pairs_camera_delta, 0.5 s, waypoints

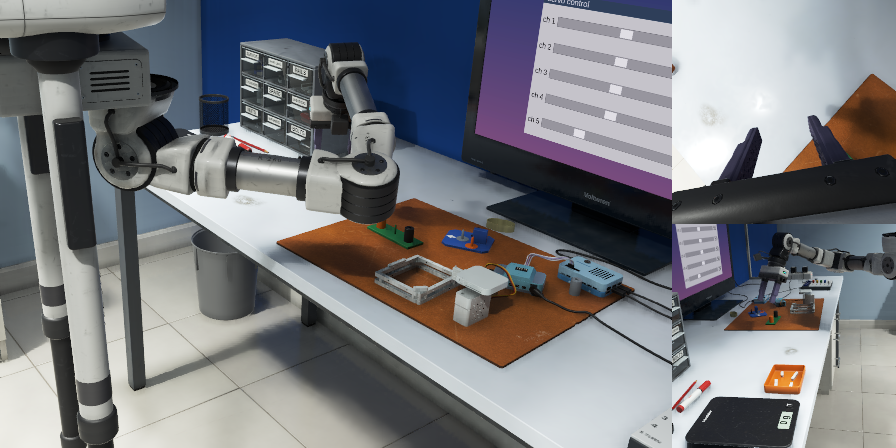R -3 -159 1586, -8 64 77, 99 0 11, 57. Base. Camera 1384, 5 -92 -40

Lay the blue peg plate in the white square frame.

position x=+133 y=+46 z=-39 rotation rx=+5.3 ry=+11.1 rz=+5.0 grip=-11 | base forward=+0 left=+0 turn_left=+0.0
